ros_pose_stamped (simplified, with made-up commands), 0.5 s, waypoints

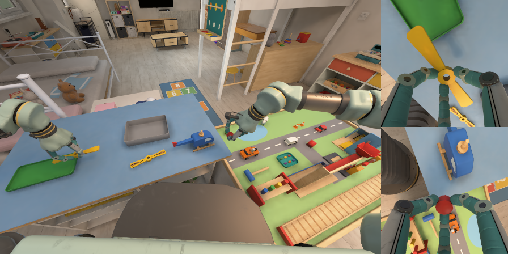R 475 -169 143, 12 32 -94, 90 -44 -3, 24, tips 0 -20 147, 18 10 146, -17 10 146. L 375 517 102, 0 0 -100, 93 37 1, 26, tips 0 26 147, 16 -11 147, -15 -10 146. Base. Camera 104 4 595, 67 2 -74, 3 -100 0
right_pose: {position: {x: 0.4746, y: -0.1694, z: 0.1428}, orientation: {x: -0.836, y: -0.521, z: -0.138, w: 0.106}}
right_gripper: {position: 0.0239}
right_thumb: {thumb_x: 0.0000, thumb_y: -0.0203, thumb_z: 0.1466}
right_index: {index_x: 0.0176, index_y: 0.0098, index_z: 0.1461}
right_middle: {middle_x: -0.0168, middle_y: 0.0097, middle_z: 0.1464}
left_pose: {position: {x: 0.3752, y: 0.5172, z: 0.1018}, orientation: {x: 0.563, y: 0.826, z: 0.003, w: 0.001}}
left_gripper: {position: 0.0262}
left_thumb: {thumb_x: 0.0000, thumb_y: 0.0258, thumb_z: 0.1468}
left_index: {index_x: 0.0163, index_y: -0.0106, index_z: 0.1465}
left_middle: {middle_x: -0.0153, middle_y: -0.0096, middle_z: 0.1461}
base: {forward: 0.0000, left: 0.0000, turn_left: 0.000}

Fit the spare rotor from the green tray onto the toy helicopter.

right_pose: {position: {x: 0.4745, y: -0.1697, z: 0.1429}, orientation: {x: -0.836, y: -0.521, z: -0.138, w: 0.106}}
right_gripper: {position: 0.0086}
right_thumb: {thumb_x: -0.0010, thumb_y: -0.0133, thumb_z: 0.1443}
right_index: {index_x: 0.0106, index_y: 0.0066, index_z: 0.1431}
right_middle: {middle_x: -0.0078, middle_y: 0.0041, middle_z: 0.1424}
left_pose: {position: {x: 0.4259, y: 0.3060, z: 0.1259}, orientation: {x: 0.564, y: 0.826, z: 0.001, w: 0.001}}
left_gripper: {position: 0.0116}
left_thumb: {thumb_x: 0.0000, thumb_y: 0.0159, thumb_z: 0.1433}
left_index: {index_x: 0.0073, index_y: -0.0016, index_z: 0.1405}
left_middle: {middle_x: -0.0050, middle_y: -0.0030, middle_z: 0.1408}
